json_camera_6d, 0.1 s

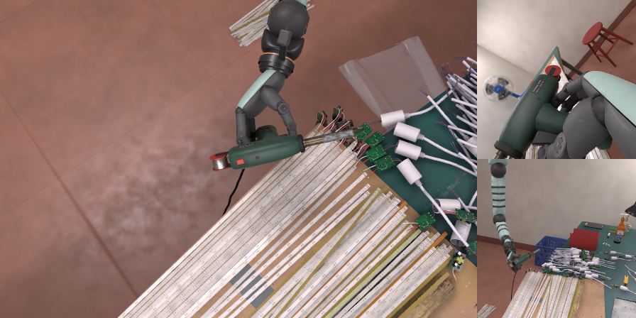R 58 -24 1067, 35 91 -23, -91 39 13, 51, tips 14 8 124, 23 77 126, 5 70 125, -13 68 122, -37 89 109. Base. Camera 1139, -1 -28 -96
{"arm": {"position": [0.058, -0.024, 1.067], "rotation": [-0.208, -0.166, -0.964, -0.912, 0.390, 0.130], "gripper": 0.051, "thumb": [0.014, 0.008, 0.124], "index": [0.023, 0.077, 0.126], "middle": [0.005, 0.070, 0.125], "ring": [-0.013, 0.068, 0.122], "little": [-0.037, 0.089, 0.109]}, "base": [0.000, 0.000, 0.000]}

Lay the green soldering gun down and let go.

{"arm": {"position": [0.059, -0.018, 1.076], "rotation": [-0.144, -0.028, -0.989, -0.917, 0.381, 0.123], "gripper": 0.037, "thumb": [0.015, 0.016, 0.124], "index": [0.023, 0.073, 0.126], "middle": [0.005, 0.069, 0.125], "ring": [-0.013, 0.068, 0.122], "little": [-0.038, 0.088, 0.109]}, "base": [0.000, 0.000, 0.000]}
